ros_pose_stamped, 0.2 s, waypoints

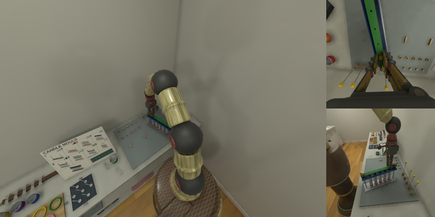R 623 -164 217, 0 0 -100, -15 99 0, 17. Base. Camera 43 143 1057, 52 -39 -76, -60 -80 0
pose: {position: {x: 0.6227, y: -0.1638, z: 0.2167}, orientation: {x: 0.074, y: -0.997, z: 0.001, w: 0.000}}
gripper: {position: 0.0173}
base: {forward: 0.0000, left: 0.0000, turn_left: 0.000}

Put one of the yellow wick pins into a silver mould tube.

pose: {position: {x: 0.6231, y: -0.1637, z: 0.2195}, orientation: {x: 0.073, y: -0.997, z: 0.002, w: 0.001}}
gripper: {position: 0.0235}
base: {forward: -0.0001, left: -0.0001, turn_left: 0.000}
